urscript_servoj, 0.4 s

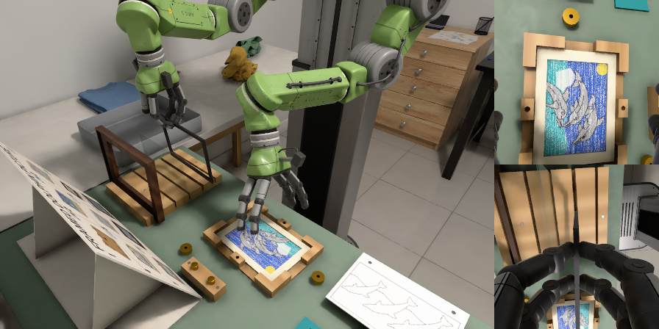R joints -9 -25 83 48 121 149 -49, 438 -133 203, -13 1 -99, -99 4 13, 0, tips 18 -7 146, 18 7 146, -18 7 146, -18 -7 146. L joints -18 -33 53 75 119 109 -18, 425 200 91, 21 40 -89, 98 -5 21, 126, tips 18 82 142, 18 -81 142, -18 -83 142, -18 83 141. Torso joints 807. Base. Camera 866 528 610, -60 -56 -58, -68 73 0
servoj([-0.1602, -0.4367, 1.4496, 0.8390, 2.1042, 2.6057, -0.8549]) # right
rq_move(255) # right
set_thumb([0.018, -0.007, 0.146]) # right
set_index([0.018, 0.007, 0.146]) # right
set_middle([-0.018, 0.007, 0.146]) # right
set_ring([-0.018, -0.007, 0.146]) # right
servoj([-0.3225, -0.5847, 0.9320, 1.3048, 2.0703, 1.9028, -0.3150]) # left
rq_move(0) # left
set_thumb([0.018, 0.082, 0.142]) # left
set_index([0.018, -0.081, 0.142]) # left
set_middle([-0.018, -0.083, 0.142]) # left
set_ring([-0.018, 0.083, 0.141]) # left
set_torso([0.807])
set_base([0.000, 0.000, 0.0000])

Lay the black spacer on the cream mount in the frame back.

servoj([-0.2361, -0.2509, 1.4338, 0.6462, 2.0529, 2.7113, -0.8340]) # right
set_thumb([0.018, 0.021, 0.128]) # right
set_index([0.018, -0.032, 0.117]) # right
set_middle([-0.018, -0.031, 0.118]) # right
set_ring([-0.018, 0.031, 0.118]) # right
servoj([-0.6328, -0.8421, 0.8499, 1.6919, 1.9494, 1.6822, 0.1934]) # left
set_thumb([0.019, 0.080, 0.143]) # left
set_index([0.018, -0.082, 0.142]) # left
set_middle([-0.018, -0.081, 0.143]) # left
set_ring([-0.018, 0.081, 0.143]) # left
